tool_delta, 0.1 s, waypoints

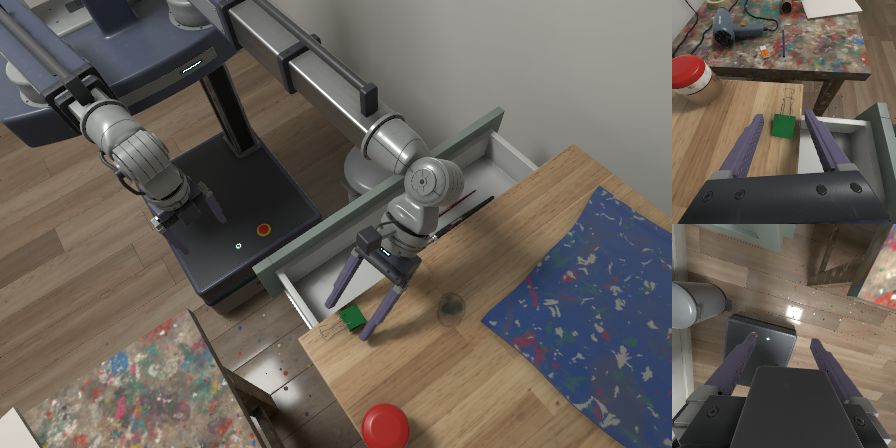R -327 722 390, 0 100 0, -71 0 -71, 80. L -41 645 195, -52 68 -52, -71 0 70, 60. Camera 1536, -8 87 48, 100 10 0

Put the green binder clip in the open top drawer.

R500500501500500501500 L497500503500497500460
